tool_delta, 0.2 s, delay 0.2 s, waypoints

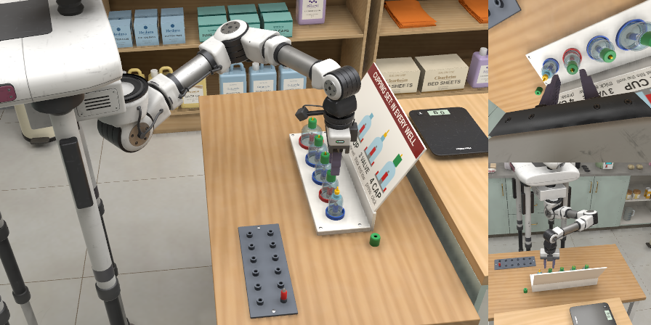R 204 865 1107, 1 100 -1, 4 1 100, 38. Base. Camera 991, -1 61 79, 100 2 0

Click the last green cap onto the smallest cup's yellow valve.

R480468473500500490503 B500500500
